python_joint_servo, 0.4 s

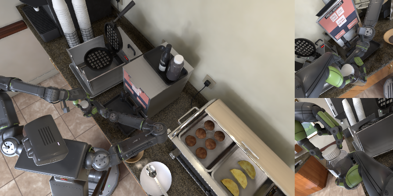R joints 100 58 -121 134 143 6 10, 340 -8 162, -32 86 -40, 93 36 4, 56, tips 17 10 124, 22 79 125, 4 83 125, -13 84 122, -28 81 109. L joints 116 32 -86 126 -91 66 -126, 347 -15 256, -1 -3 -100, -69 73 -1, 33, tips 30 -23 123, 22 -74 126, 4 -68 124, -10 -43 56, -22 -41 51. Torso joints 465. Camera -59 -375 1285, 45 -1 -90, 15 -98 9
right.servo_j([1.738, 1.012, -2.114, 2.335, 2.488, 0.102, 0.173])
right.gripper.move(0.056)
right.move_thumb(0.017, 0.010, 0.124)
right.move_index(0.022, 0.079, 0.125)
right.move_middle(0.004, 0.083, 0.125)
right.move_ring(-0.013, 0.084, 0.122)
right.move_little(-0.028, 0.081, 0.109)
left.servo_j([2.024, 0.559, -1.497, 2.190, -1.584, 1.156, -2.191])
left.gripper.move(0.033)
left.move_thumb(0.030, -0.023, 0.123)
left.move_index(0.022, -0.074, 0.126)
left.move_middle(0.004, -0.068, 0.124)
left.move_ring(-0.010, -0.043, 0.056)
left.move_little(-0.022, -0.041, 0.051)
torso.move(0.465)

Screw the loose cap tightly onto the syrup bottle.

right.servo_j([1.713, 1.008, -2.076, 2.314, 2.483, 0.050, 0.182])
right.move_thumb(0.017, 0.007, 0.124)
right.move_index(0.022, 0.082, 0.125)
right.move_middle(0.004, 0.085, 0.125)
right.move_ring(-0.013, 0.086, 0.122)
right.move_little(-0.028, 0.083, 0.109)
left.servo_j([2.017, 0.561, -1.491, 2.187, -1.566, 1.148, -2.224])
left.gripper.move(0.021)
left.move_thumb(0.010, -0.062, 0.106)
left.move_index(0.021, -0.048, 0.118)
left.move_middle(0.006, -0.052, 0.118)
left.move_ring(-0.011, -0.043, 0.056)
